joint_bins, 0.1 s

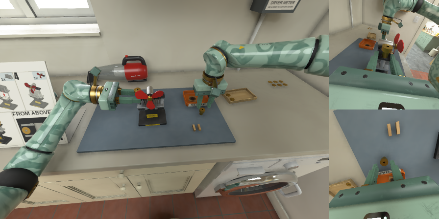R joints 114 37 -114 92 -104 90 -156, 526 -206 982, 0 -1 -100, -1 100 -1, 34. L joints 46 28 -27 91 -91 82 -84, 519 66 1053, 1 -99 -14, -100 -1 1, 32. Torso joints 316. Base. Head -5 46. Camera 155 -6 1353, 69 -6 -72, -8 -100 0

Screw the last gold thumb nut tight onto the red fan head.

127 128 128 128 127 127 129 79 128 128 128 128 128 128 128 0 128 128 128 128 128 128
